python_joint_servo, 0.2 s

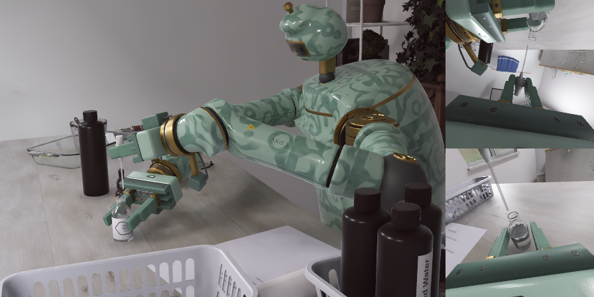R joints 107 -24 -93 51 -150 32 49, 640 333 37, 58 74 -33, 78 -62 -1, 44. L joints 109 81 -72 105 131 -42 -15, 630 332 167, 74 -61 -28, 64 77 1, 21. Torso joints 139. Camera 559 1379 415, -10 -97 -24, -99 11 -3
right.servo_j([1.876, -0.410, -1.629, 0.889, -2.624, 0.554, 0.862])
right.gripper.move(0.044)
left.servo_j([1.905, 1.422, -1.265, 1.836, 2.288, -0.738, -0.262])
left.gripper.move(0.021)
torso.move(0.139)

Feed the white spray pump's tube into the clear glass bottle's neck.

right.servo_j([1.876, -0.409, -1.628, 0.896, -2.636, 0.563, 0.870])
left.gripper.move(0.000)
